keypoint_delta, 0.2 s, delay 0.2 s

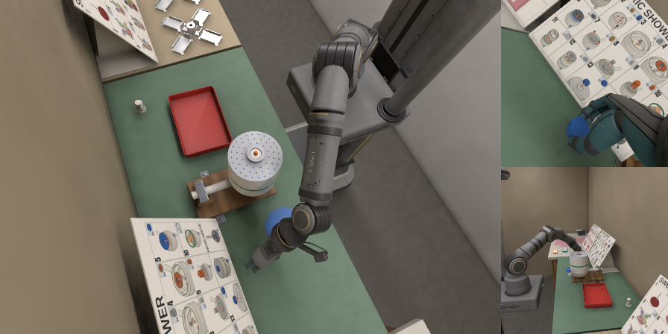R 72 759 60, 1 100 1, -85 1 -53, 27, tips 13 19 104, 21 59 106, 5 59 105. Base. Camera 804, 5 92 38, 100 -5 0

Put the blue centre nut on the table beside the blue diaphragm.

R501534501486501490511500505t503519494i498488496m500489497 B500500500
